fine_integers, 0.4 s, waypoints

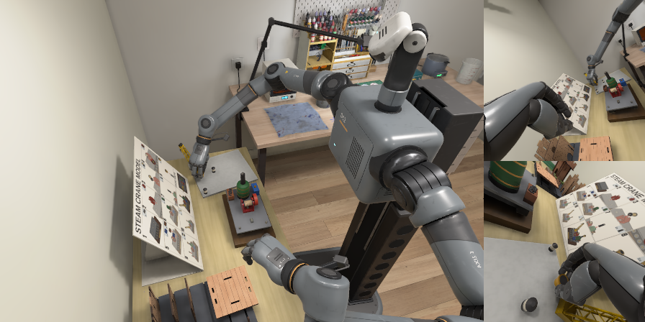R 591 -309 46, 9 -6 -99, 47 88 -1, 18, tips 17 29 123, 25 63 125, 6 63 125, -13 40 62. L 437 263 296, 20 -36 -91, -54 74 -41, 4, tips 17 -36 124, 24 -57 124, 6 -56 125, -13 -57 121. Base. Camera 525 620 948, -9 -73 -68, -99 13 -1
59090,-30857,4629,7425,29461,-501,1760,1672,2889,12323,2500,6338,12451,560,6260,12465,-1321,4041,6245,43661,26303,29634,-9121,28519,-6314,370,1704,-3631,12366,2435,-5653,12437,560,-5648,12486,-1348,-5719,12096,0,0,0

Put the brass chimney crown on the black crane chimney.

58373,-30118,12663,7437,29460,-490,296,1976,5495,11362,2400,4888,11951,560,4863,11875,-1324,4092,5799,43633,26312,29640,-9120,28516,-6315,391,1695,-3606,12304,2444,-5647,12438,560,-5709,12467,-1400,-5787,12098,2,0,-5
